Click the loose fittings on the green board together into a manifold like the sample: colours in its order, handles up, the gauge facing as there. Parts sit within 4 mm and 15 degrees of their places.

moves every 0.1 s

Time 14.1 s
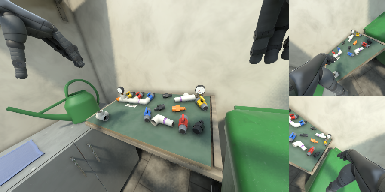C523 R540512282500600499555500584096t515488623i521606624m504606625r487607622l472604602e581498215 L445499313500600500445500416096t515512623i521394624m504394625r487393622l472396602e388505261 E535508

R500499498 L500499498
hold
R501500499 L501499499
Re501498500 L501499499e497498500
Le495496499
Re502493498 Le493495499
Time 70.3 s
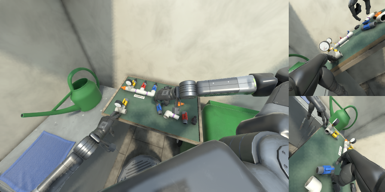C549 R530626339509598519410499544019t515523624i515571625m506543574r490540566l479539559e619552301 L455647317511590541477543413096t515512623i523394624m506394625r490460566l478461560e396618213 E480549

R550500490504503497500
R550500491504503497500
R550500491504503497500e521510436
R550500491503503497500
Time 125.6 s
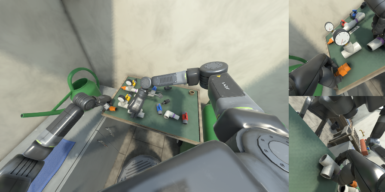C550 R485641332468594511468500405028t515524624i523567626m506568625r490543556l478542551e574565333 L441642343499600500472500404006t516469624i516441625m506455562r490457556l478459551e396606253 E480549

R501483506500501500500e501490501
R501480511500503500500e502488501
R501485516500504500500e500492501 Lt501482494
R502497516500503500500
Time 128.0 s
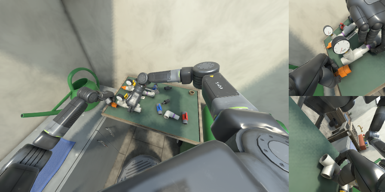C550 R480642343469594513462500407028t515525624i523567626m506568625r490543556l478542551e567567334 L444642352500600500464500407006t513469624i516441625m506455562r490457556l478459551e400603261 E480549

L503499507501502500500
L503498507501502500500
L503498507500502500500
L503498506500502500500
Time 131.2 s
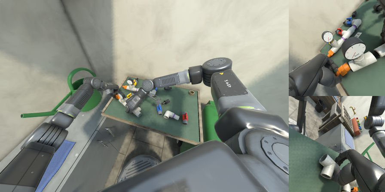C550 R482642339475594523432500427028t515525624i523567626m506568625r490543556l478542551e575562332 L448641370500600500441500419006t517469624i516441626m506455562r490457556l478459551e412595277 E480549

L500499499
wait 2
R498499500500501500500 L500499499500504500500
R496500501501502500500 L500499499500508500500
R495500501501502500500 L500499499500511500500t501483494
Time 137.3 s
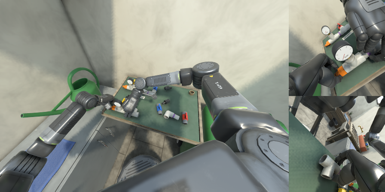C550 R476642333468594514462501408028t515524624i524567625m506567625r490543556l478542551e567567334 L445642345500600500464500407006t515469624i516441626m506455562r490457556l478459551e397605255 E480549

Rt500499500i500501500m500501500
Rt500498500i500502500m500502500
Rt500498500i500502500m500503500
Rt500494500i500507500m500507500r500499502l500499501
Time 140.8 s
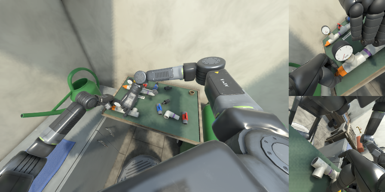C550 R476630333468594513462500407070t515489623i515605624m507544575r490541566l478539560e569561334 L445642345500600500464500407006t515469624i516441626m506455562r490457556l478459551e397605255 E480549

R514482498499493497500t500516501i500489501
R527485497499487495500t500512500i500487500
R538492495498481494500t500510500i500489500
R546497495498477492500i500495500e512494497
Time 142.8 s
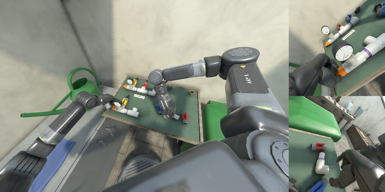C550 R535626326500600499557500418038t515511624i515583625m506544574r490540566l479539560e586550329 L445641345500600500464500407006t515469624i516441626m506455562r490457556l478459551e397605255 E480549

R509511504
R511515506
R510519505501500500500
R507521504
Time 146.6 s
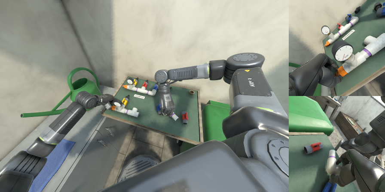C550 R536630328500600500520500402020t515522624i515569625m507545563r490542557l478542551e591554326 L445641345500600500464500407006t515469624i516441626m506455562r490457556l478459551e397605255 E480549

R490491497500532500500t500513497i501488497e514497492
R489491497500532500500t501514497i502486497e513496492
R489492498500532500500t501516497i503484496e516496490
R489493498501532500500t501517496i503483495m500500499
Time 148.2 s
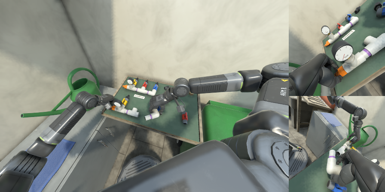C550 R518629326501600500400501507019t515523624i515568625m507545562r490543556l478542551e612553310 L445642345500600500464500407006t515469624i516441626m506455562r490457556l478459551e397605255 E480549

R489502497500532500500e500516499
R489502498501533500500
R489503499501531501500
R490507499501527501500
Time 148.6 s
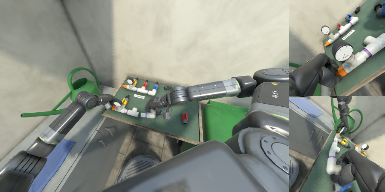C550 R514631325501600499412501548019t515523624i515568625m507545562r490543556l478542551e611559311 L445641345500600500464500407006t515469624i516441626m506455562r490457556l478459551e397605255 E480549

R492513499501521501500
R495519499501513500500
R498520500500506500500
R499517499
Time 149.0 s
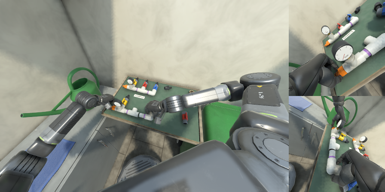C550 R512638325500600500422501562019t515523624i515568625m507545562r490543556l478542551e607565314 L445641345500600500464500407006t515469624i516441626m506455562r490457556l478459551e397605255 E480549

R500511499
hold
hold
hold
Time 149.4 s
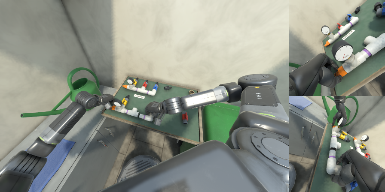C550 R512641325500600500422501562019t515523624i515568625m507545562r490543556l478542551e606567314 L445641345500600500464500407006t515469624i516441626m506455562r490457556l478459551e397605255 E480549

hold
hold
R499498499
hold
hold
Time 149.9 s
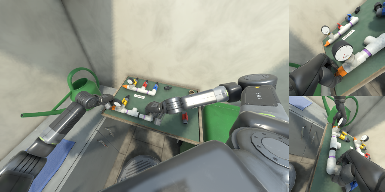C550 R512640325500600500421500562019t515523624i515568625m507545562r490543556l478542551e606567314 L445641345500600500464500407006t515469624i516441626m506455562r490457556l478459551e397605255 E480549

R499499499
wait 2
R499499501
R498500502
R496500503500501500500
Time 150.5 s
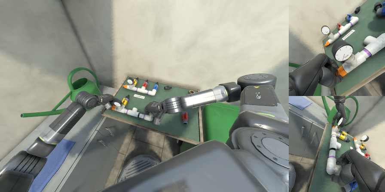C550 R512641326500600500422500562019t515523624i515568625m507545562r490543556l478542551e606567315 L445641345500600500464500407006t515469624i516441626m506455562r490457556l478459551e397605255 E480549

R495500502
R494499502
R493499502
R492499502499500500500
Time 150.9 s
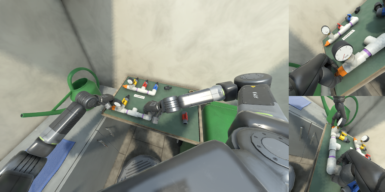C550 R509641327500600499422501563019t515522624i515568625m507545562r490543556l478542551e603567317 L445641345500600500464500407006t515469624i516441626m506455562r490457556l478459551e397605255 E480549

R492500502498500501500 L499499499
R492500502497500501500
R493500502497500501500
R496500501498500501500
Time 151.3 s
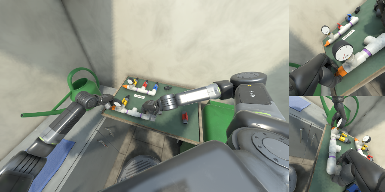C550 R506641328499600496422502563019t515522624i515568625m507545562r490543556l478542551e601567319 L445641345500600500464500407006t515469624i516441626m506455562r490457556l478459551e397605255 E480549

hold
hold
R498500500 L501500498
R496500501 L503500498
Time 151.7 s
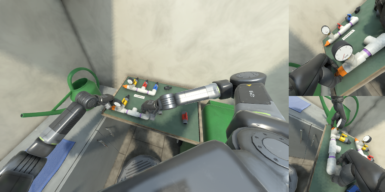C550 R506641329499600495422502563020t514521624i515567625m507545562r490543556l478542551e601567319 L445641345500600500464500407006t515469624i516441626m506455562r490457556l478459551e397605255 E480549

R494500501 L505500498499500500500
R492499502t502519496i502486497 L507500497
R491499502t503520496i502488497e491499506 L508501497498501500500
R490499503i501491498 L510501496
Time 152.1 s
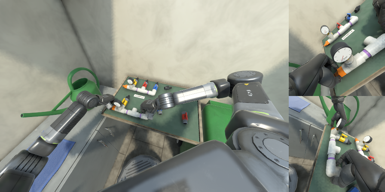C550 R504641330500600494422503563022t512516625i516562624m507545562r490543556l478542551e599568320 L446642345499600499465499407006t513469624i516441626m506455562r490457556l478459551e397605256 E480549

R490499503 L512501495498501499500
R489499503i501491497 L513502495t506484495
R489499503 L514501495498501499500t505484495
R489499503 L514501495
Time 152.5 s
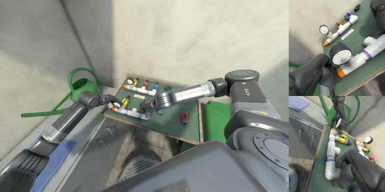C549 R503641330501600494422504563026t511509625i517556622m507545562r490543556l478542551e597567322 L447642344498600497466497406005t511468624i516441626m506455562r490457556l478459551e398605257 E480549

R490499502 L514501495
hold
hold
R490499502 L515501495
R489499502 L516502495
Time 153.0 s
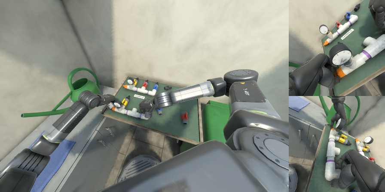C549 R502642331501600494422505563028t510507624i517554622m507545562r490543556l478542551e596567322 L447642344497600497466497406005t510469624i516441626m506455562r490457556l478459551e398605257 E480549

R488499503 L518502494498503498500
R487499503 L519503494
L519503494
hold
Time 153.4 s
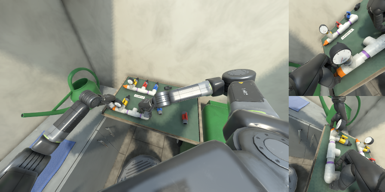C549 R501642332501600494423505563033t510501624i517552621m507545562r490543556l478542551e595568323 L447642344497600497467496406006t511469624i516441626m506455562r490457556l478459551e399605258 E480549

hold
R495498498 L515502494500503497500
R499498495 L510502495
R503499492 L504501496501503497500
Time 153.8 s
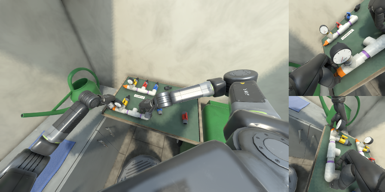C550 R502641330500600494422504563030t511506624i517556622m507545562r490543556l478542551e596568322 L447642344498600497466497406006t512469624i516441626m506455562r490457556l478459551e399605257 E480549

R506499491 L499500497502503497500
R507500490 L495500497502502498500
R506500491i501493498 L492500498502501499500t502487496i502513495
R504500493t503517497i501497499m500500502r500500502l500499501 L493500499t500496499i501505499
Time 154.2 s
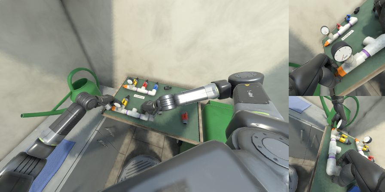C550 R505641327498600495422502563020t514521624i515566625m507545562r490543556l478542551e600568319 L446642343501600500464500407006t514469624i516440626m506455562r490457556l478459551e396605255 E480549

R502501496t501503499i500505500m500499507r500499504l501498503 Lt499501500i500499500
Rt501493500i500511500m500499510r500499506l501498507 Lt499502500i500499500
Rt501491500i500512500m500499509r500499504 Lt498502500i499499500
Rt501492500i500511500 Lt499503500i500498500
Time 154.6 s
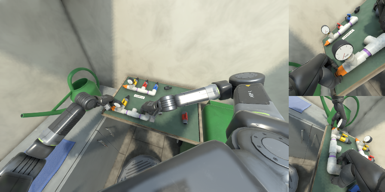C550 R506642327499600495422502563031t515516624i515579625m507543573r490541562l479539558e601568319 L445642344500600500464500407009t513471624i515438626m506455562r490457556l478459551e396605254 E480549

Ri500504500r500500502l500500502 Lt500506500i500493499m500500502r500501501l500501501
Rt500499500i500500501r500500502 Lt501507500i500491499r500502504l501502503
Ri500498500r500500502 Lt502504501m500500505l501502505
Rr500500502 Lt502501500m500500506r500501507
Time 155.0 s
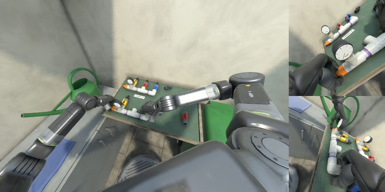C550 R506641327499600495422502563033t515513624i515580625m507543574r490541564l479539559e600568319 L445642344500600500464500407020t514477624i515429625m506456566r490459560l479461555e396605254 E480549

R499498499 L500498499m500500506
R500495499r500499501 L500495499m500500506r500500504l500500502
R500490499 L500491499m500501504r500500502
R500483499 L499486499m500501503l500500502
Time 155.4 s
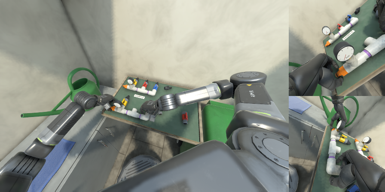C550 R505639327499600495422502562033t515513624i515580625m507543574r490540566l479539559e601567319 L445640344500600500464501407019t515477624i515429625m506456573r490460565l478461557e396605254 E480549

R500479499 L499482499r500500501
R500481499e502487501 L500483499l501500502
R500487499e500491501 L500488498
R500493499 L499493499
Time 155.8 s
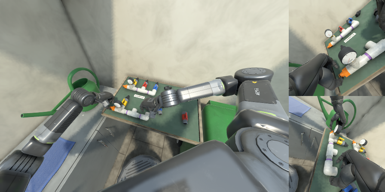C550 R506632327499600495422502563033t515513624i515580625m507543574r490540566l479539559e602563319 L445634343500600500464500407019t515477624i515429625m506457574r490460566l479461559e395603256 E480549

hold
L500499499
R499499499
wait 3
Rt500498501i501504501m499500504
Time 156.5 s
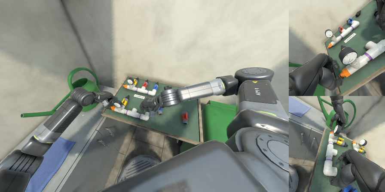C550 R505632327499600495422502563033t515513624i515580625m507543574r490540566l479539559e602563319 L445634344500600500464500407019t515477624i515429625m506457574r490460566l479461560e395603256 E480549

Rt500490501i503513501m498504522
Rt500481500i505521500m498527543
Rt500479498i504519499m501552544
Rt500484498i502512498m501552526
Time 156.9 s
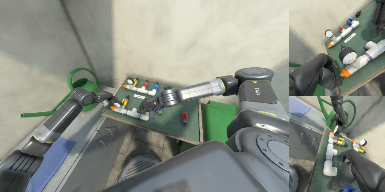C550 R505632327499600495422502563084t515493624i520603625m505581624r490540566l479539559e602563319 L445634344500600500464500407019t515477624i515429625m506457574r490460566l479461560e395603256 E480549

Ri504505499m501537507
Rm501517500
hold
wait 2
Lt500503501i500496501m500500503
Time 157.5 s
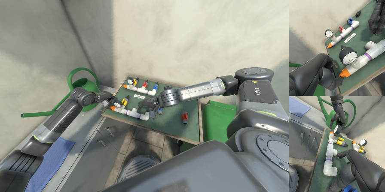C550 R505632327499600495422502563096t515487623i523604625m507606626r490540566l479539559e602563319 L445634344500600500464500407019t515477624i515429625m506457574r490460566l479461560e395603256 E480549

Lt500513502i501485502m499499518
Lt500525501i504475501m498481540
Lt500530498i505473498m499452544
Lt500522497i506481497m501447529
